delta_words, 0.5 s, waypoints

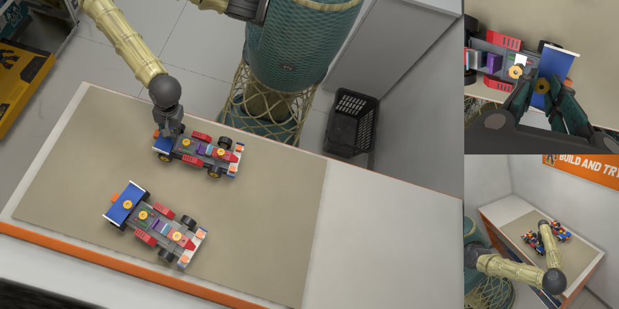R -102 963 503, 0 100 -1, -96 0 28, 22. Base. Camera 1083, 10 91 41, 99 -11 0

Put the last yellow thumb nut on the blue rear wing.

R down 4 close 22 B500500500
